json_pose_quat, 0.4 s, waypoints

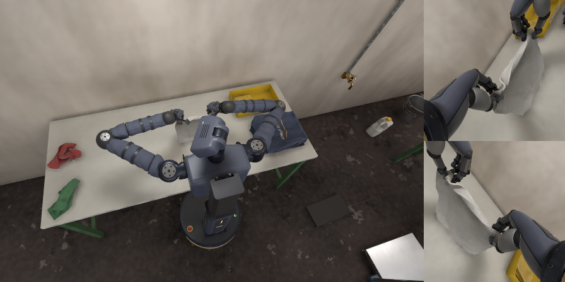R 430 -97 1034, 5 2 -100, 91 41 6, 3, tips 16 42 122, 21 60 125, 4 59 124, -12 55 122, -28 57 109. L 429 105 1034, 5 -3 -100, -87 49 -5, 3, tips 16 -41 123, 21 -58 125, 4 -59 126, -13 -53 122, -28 -55 109. Base. Camera -368 184 2170, 47 -18 -87, -28 -96 5
{"right": {"position": [0.430, -0.097, 1.034], "rotation": [0.017, 0.543, 0.839, 0.024], "gripper": 0.003, "thumb": [0.016, 0.042, 0.122], "index": [0.021, 0.060, 0.125], "middle": [0.004, 0.059, 0.124], "ring": [-0.012, 0.055, 0.122], "little": [-0.028, 0.057, 0.109]}, "left": {"position": [0.429, 0.105, 1.034], "rotation": [0.012, -0.502, 0.864, -0.024], "gripper": 0.003, "thumb": [0.016, -0.041, 0.123], "index": [0.021, -0.058, 0.125], "middle": [0.004, -0.059, 0.126], "ring": [-0.013, -0.053, 0.122], "little": [-0.028, -0.055, 0.109]}, "base": [0.000, 0.000, 0.000]}

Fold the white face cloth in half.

{"right": {"position": [0.483, -0.098, 0.993], "rotation": [0.013, 0.555, 0.832, 0.017], "gripper": 0.000, "thumb": [0.017, 0.051, 0.119], "index": [0.020, 0.050, 0.122], "middle": [0.004, 0.058, 0.124]}, "left": {"position": [0.482, 0.106, 0.992], "rotation": [0.016, -0.515, 0.857, -0.020], "gripper": 0.001, "thumb": [0.017, -0.054, 0.118], "index": [0.021, -0.049, 0.122], "middle": [0.004, -0.054, 0.124]}, "base": [0.000, 0.000, 0.001]}
